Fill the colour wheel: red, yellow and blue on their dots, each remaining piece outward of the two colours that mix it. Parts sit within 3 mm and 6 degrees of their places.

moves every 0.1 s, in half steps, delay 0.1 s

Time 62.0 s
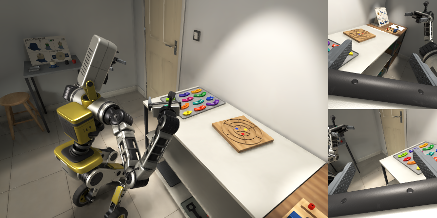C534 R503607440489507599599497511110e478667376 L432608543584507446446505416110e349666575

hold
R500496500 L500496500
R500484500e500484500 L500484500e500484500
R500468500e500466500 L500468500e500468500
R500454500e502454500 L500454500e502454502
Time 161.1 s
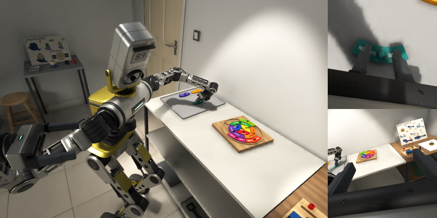C534 R448583343595507531531497405110e379643355 L577689573472581552588500548040e524626557

hold
hold
L500500500500500500473
hold
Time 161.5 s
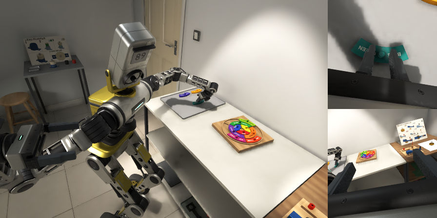C534 R448583343595507531531497405110e379643355 L578689573472581552588500548027e524626557

hold
hold
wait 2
L500478498500502500500
L503454494500506500500
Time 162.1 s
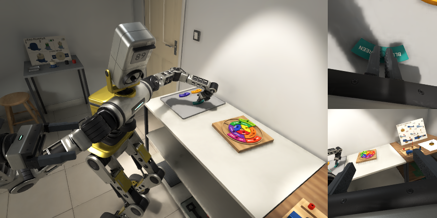C534 R448583343595507531531497405110e379643355 L578689573472581552588500548010e524626557

L513438484500524500500
L523436472500544502500
L529452460500556500500
L531476459500562500500
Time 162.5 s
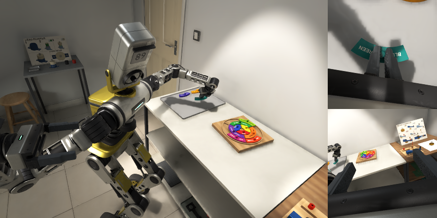C534 R448583343595507531531497405110e379643355 L581676568484581557596500527010e522621559

L532492457500564500500
L532498457498562500500
L532498457498562500500
L534498457500562500500
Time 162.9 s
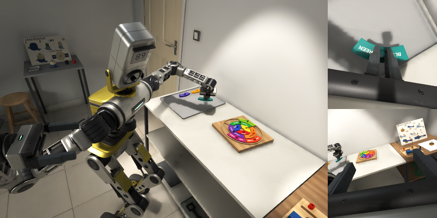C534 R448583343595507531531497405110e379643355 L588674559512581557598500480010e519616560

L532500455500562500500
L532500455498562500500
L532498455498564500500
L532498455500564500500
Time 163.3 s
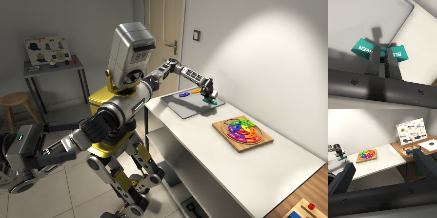C534 R448583343595507531531497405110e379643355 L595674549536581546578500438010e517612562

L530498454500562500500
L530500452498562500500
L530498454498562500500
L530500454500564500500
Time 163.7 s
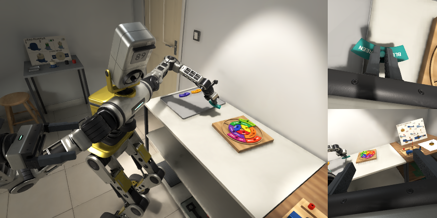C534 R448583343595507531531497405110e379643355 L602674539553581524542500409010e514608562

L530498454500564498500
L529498452498564498500
L528498454498562500500
L528498454500562500500
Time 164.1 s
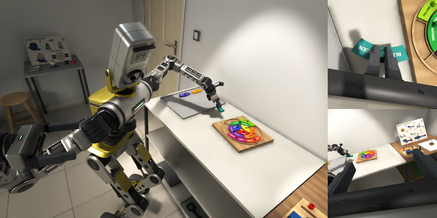C534 R448583343595507531531497405110e379643355 L608673529558581497496499400010e514607562

L529498452500564498500
L529498452500564498500
L528498454500564500500
L528500454500564500500
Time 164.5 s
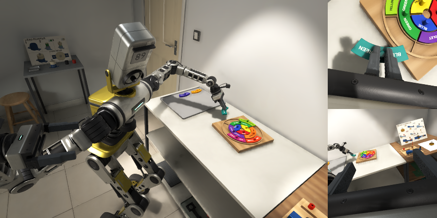C534 R447583343595507531531497405110e379643355 L614673520551581471452499412010e519615561

L526500454500564498500
L526502454502564498500e560558447
L524504457502558498500
L521506463500550498500
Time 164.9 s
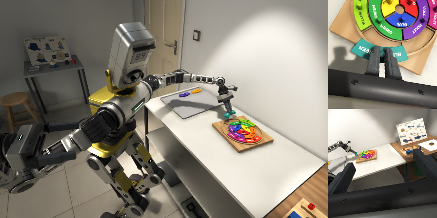C534 R448583343595507531531497405110e379642355 L620673510532581451417499444010e530629552

L515510474500538498500
L509512481500526500500
L506510491
L502504498500504500500
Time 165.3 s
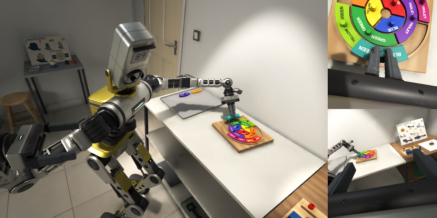C534 R448583343595507531531497405110e379642355 L623675504519581444406499466010e540634541

hold
L500500500
L500502500
L500510498
L501518496
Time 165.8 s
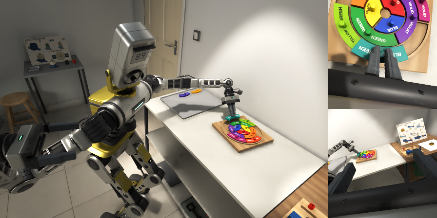C534 R448583343595507531531497405110e379643355 L623676504519581444406499467010e541635540

L501524496
L500524498502502498500
L500522500
L500518500500500500500
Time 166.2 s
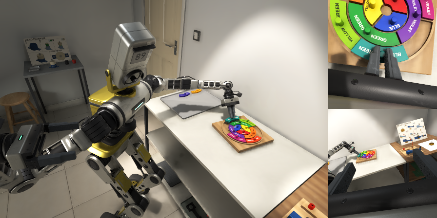C534 R448583343595507531531497405110e379643355 L623680504519581444405500468010e541636539

L500516500
L500512500
hold
L500504500
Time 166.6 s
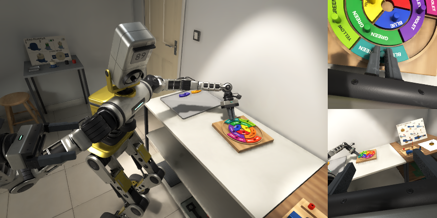C534 R448583343595507531531497405110e379642355 L623684504519581444405500468010e541637539

hold
hold
L500502500502500500530
L500500500
L500496500
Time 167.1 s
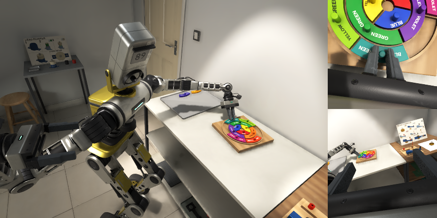C534 R448583343595507531531497405110e379643355 L623684504519581445405499467031e541637539

L500490502
L495472505500496498500
L492456513502486500500
L480456533506466503500
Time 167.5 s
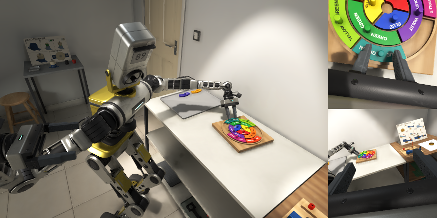C534 R448583343595507531531497405110e379643355 L623680505521581445406500465040e540636540

L469466550508448503500
L462480558507440505500
L459492560505438505500
L459500560505436507500
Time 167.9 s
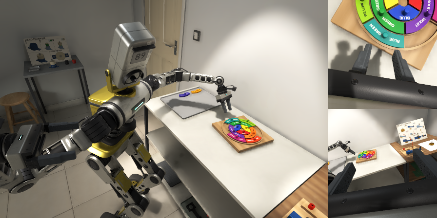C534 R447583343595507531531497405110e379642355 L616673515536585461426501433040e528627554

L457500560505436507500
L457500562503436507500
L457502562501436506500
L459502562499434504500
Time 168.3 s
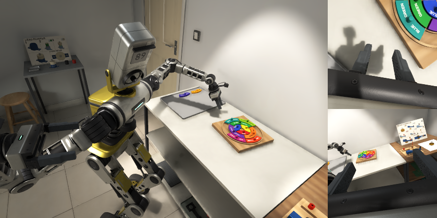C534 R448583343595507531531497405110e379642355 L607674528546587484465501406040e516612562

L459502562499434504500
L457502564499434504500e473464503
L457502564500434502500
L457502564500434502500
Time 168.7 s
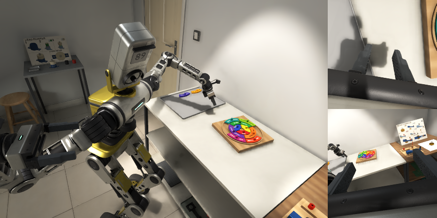C534 R448583343595507531531497405110e379642355 L597674542546588506513500401040e509601563

L457502562500436502500
L457500562500436500500
L455502563502434498500
L455502563502434498500
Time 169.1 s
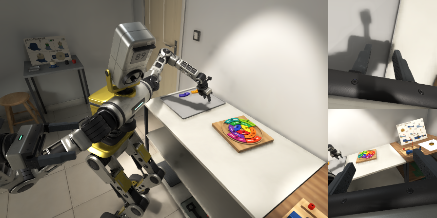C534 R448583343595507531531497405110e379642355 L588674555538588527557500418040e506596563

L455502561502434498500
L455502561505434497500
L455500561505436497500
L455500561504436499500
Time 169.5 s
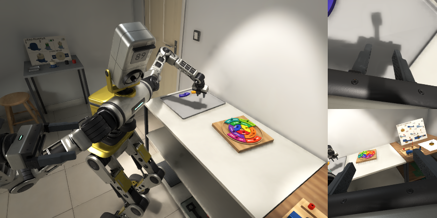C534 R448583343595507531531497405110e379642355 L578675568523587544589500455040e504594562

L455502559506436499500
L456502557508436499500
L453502559510436500500
L455500559510436502500
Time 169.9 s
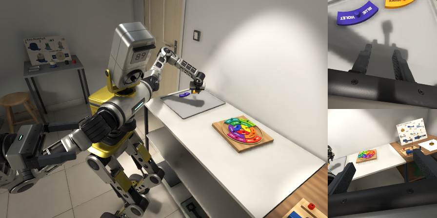C534 R448583343595507531531497405110e379643355 L568675581500584554600500501040e505594562

L455502559512436502500
L456502557511438504500
L454506555511438506500
L459512552511442506500
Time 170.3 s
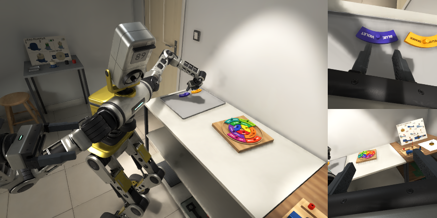C534 R448583343595507531531497405110e379643355 L558675594472579554588500547040e509598562

L464518545509450508500
L476526532507466505500
L487530518504482503500
L495520507502492500500
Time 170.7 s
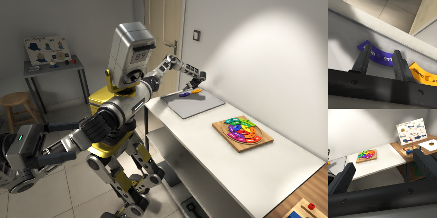C534 R448583343595507531531497405110e379642355 L552680602452575546569500572040e514607562

hold
L500502500
hold
L500500500
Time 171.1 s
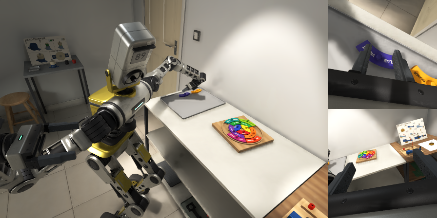C534 R448583343595507531531497405110e379642355 L551682603451575545567499574040e515609562

hold
L500508498
L500524498500500502500
L500534498
L500532500
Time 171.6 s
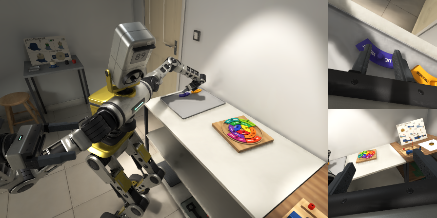C534 R448583343595507531531497405110e379642355 L551685602451574545568500574040e516610562

L500522500
L500510500
hold
hold
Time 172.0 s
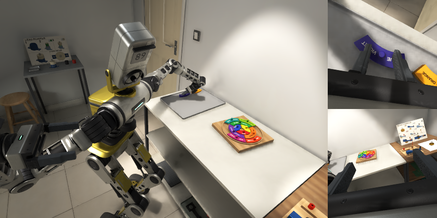C534 R448583343595507531531497405110e379642355 L551689602451574545568500574040e517613561

L500500500498500500487
hold
hold
hold
L500500500500500500473
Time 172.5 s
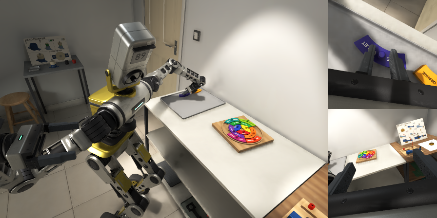C534 R448583343595507531531497405110e379642355 L551689602451575545568500574027e517613561

hold
hold
hold
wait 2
L501478496500502500500
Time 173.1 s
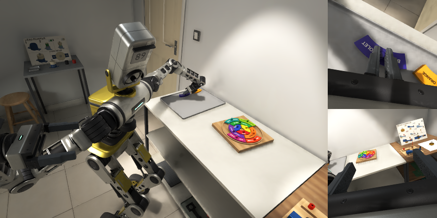C534 R448583343595507531531497405110e379642355 L551689602451575545568500574010e517613561

L506456489500506500500
L518440465500522500500
L532440434500538502500e477458504
L543452412500550500500e481470503
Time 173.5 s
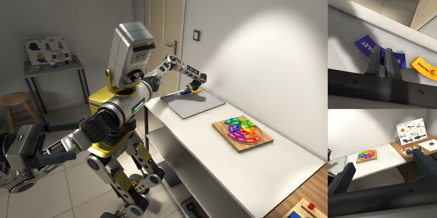C534 R448583343595507531531497405110e379642355 L554679597456575550576500565010e515607562

L549472401500556500500e489490502
L553488393500560500500e504504499
L553496391500560500500
L553500391500560502500
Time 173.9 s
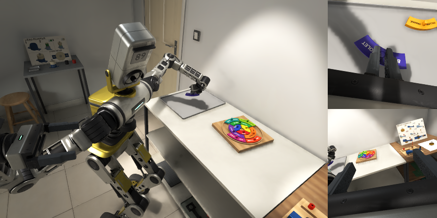C534 R448583343595507531531497405110e379643355 L565674575481575564596500528010e512604562

L553502389500562500500
L555502390500562500500
L555500392500562500500
L555500392498560500500
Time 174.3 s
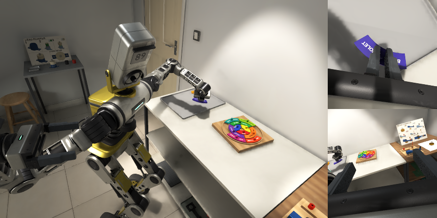C534 R448583343595507531531497405110e379643355 L577674551511574566598501483010e517612561

L555500390498560500500
L558498388500562500500
L556498388500562500500
L553498389500562498500
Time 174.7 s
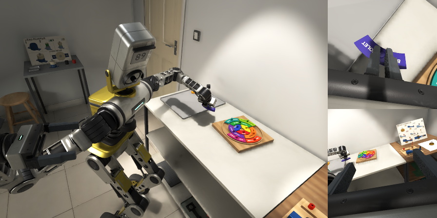C534 R448583343595507531531497405110e379643355 L589673528539575554581501441010e524627557

L552500387498562498500e530538467
L550502387498562500500e528532468
L548502388500560500500e528530464
L542504396500556500500
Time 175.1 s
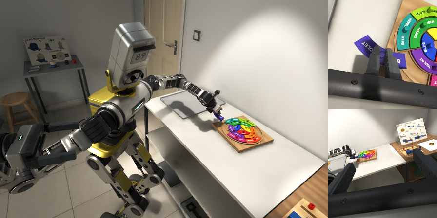C534 R448583343595507531531497405110e379643355 L600673503559575531546501411010e531636550

L538508409498550500500
L528512434498538500500
L517516458500524500500
L509512481500512500500
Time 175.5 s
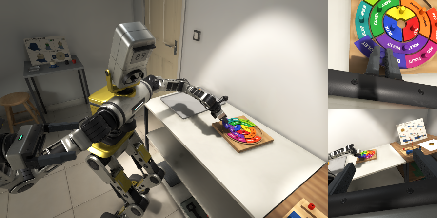C534 R448583343595507531531497405110e379642355 L607675486566575511515501401011e535641543

hold
hold
hold
L500510500
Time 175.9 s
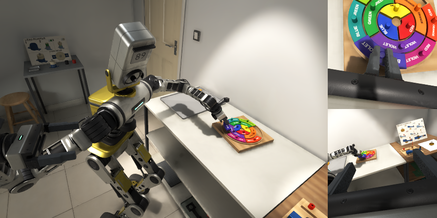C534 R448583343595507531531497405110e379642355 L608676485566575508512500401011e536642542

L502518502
L502522502498500500500
L502520500
L502520500
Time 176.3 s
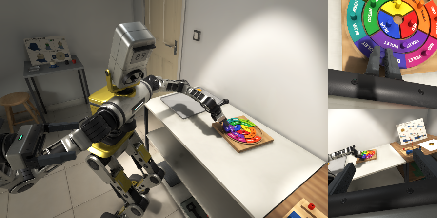C534 R448583343595507531531497405110e379642355 L608680485566575508512500401011e535643542

L500518500
L500516500
L500514500
hold
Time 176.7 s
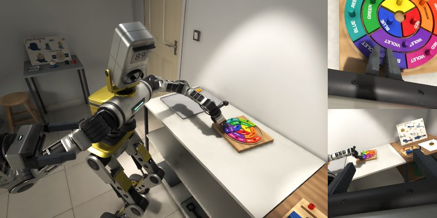C534 R447583343595507531531497405110e379642355 L608683485566575508512500401011e535644542

hold
hold
L500500502
L498502500
hold
hold
L500504498
L500506500
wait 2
L500504500500502502529
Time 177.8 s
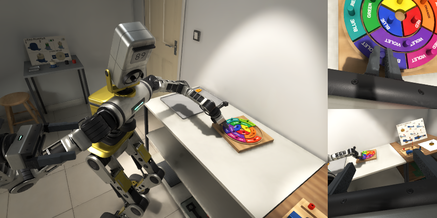C534 R447583343595507531531497405110e379642355 L608683485566574508512499401011e535644542

L500500500
L500494500
L500486502
L499472508
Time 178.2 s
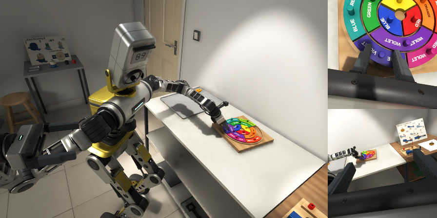C534 R448583343595507531531497405110e379643355 L608683485566575507511499401040e535644542

L498460522500498500500
L492458559500494502500
L486466595501490504500
L482480617501490506500
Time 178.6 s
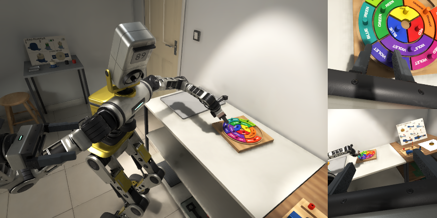C534 R448583343595507531531497405110e379642355 L607675494565575509514500401040e533639547

L481492621499490506500
L481498625499488506500
L479500624499488506500
L479502624499488506500e444400519
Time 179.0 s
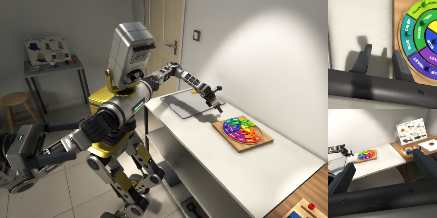C534 R448583343595507531531497405110e379642355 L603673520561578514522500403040e520618560

L479502624499488506500e448416509
L479502624499488506500e455432502
L477502624499490506500e462444499
L479502624499490506500
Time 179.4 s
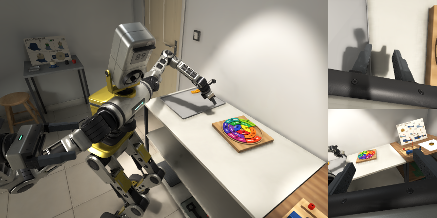C534 R448583343595507531531497405110e379643355 L598674547556581518531500405040e509599562

L479502624499488506500
L479504622499488506500
L479502624499488506500
L479502624497488506500
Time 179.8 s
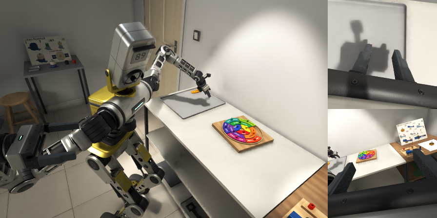C534 R448583343595507531531497405110e379642355 L593674573551583522538500408040e504591562

L479502622497490504500
L479504622499490504500
L479508620499490506500
L481514610499490506500
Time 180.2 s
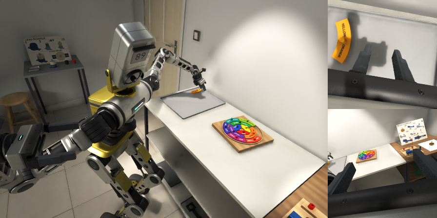C534 R447583343595507531531497405110e379643355 L589675600546585524546500411040e502595564

L484522595499492504500
L489528563500494502500
L494530534500496502500
L498520514
